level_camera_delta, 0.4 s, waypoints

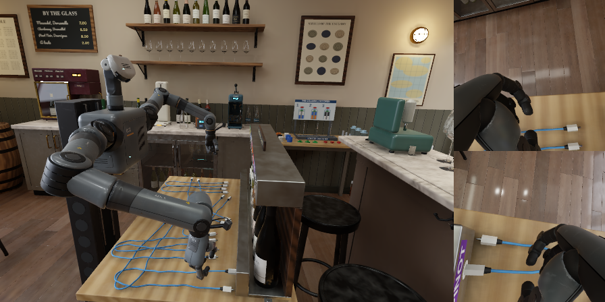R -45 569 646, 32 79 52, -47 61 -64, 11, tips 17 27 108, 26 66 109, 6 44 75, -13 41 67. L -61 452 1473, 32 80 -51, 36 -60 -72, 11, tips 17 -27 107, 26 -65 109, 6 -44 75, -13 -40 67. Base. Camera 636, 1 28 96, 100 -2 0

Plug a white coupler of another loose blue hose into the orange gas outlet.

R476501563455487504500t500499500i500500500m500500500r500500500 L500501501500500500501t500500500i500500500m500501499r500500500 B500500500
